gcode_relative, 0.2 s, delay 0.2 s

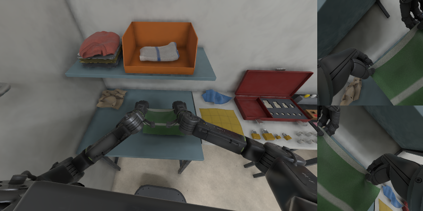R 535 -33 934, 42 9 -90, 88 20 43, 2, tips 14 35 102, 18 50 105, 4 51 105, -11 45 102, -23 46 92. L 519 128 932, 43 0 -90, -90 2 -43, 2, tips 13 -36 102, 18 -50 105, 3 -51 105, -11 -45 102, -23 -47 92. Base. Head 7 50. Camera 129 10 1456, 63 8 -77, 12 -99 0

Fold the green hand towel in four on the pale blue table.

T1 G91 G1 X0.4 Y0.0 Z0.4 A0.0 B0.0 C0.0 S0.0
T2 G91 G1 X0.0 Y0.0 Z0.0 A0.0 B0.0 C0.0 S0.0
